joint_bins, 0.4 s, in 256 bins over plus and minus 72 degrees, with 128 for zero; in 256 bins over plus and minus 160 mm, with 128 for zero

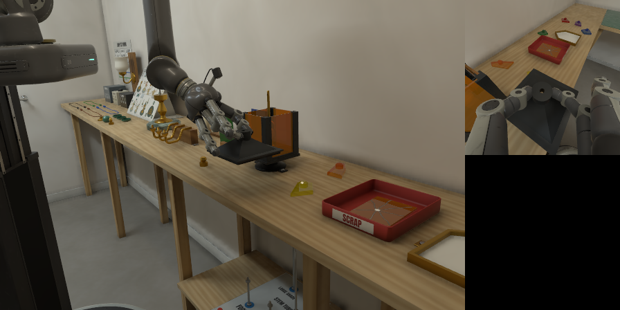R joints -52 55 -20 135 -144 53 -83, 541 66 160, 74 -34 -58, -42 -91 0, 31, tips 0 -30 175, 30 104 173, 0 25 178, -30 108 170. Torso joints 923. Base. Camera 565 -871 382, -5 96 -29, 100 3 -6

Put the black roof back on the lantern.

112 96 110 137 149 109 103 28 128 128 128 128 128 128 128 128 128 128 123 131 128 128 128 128
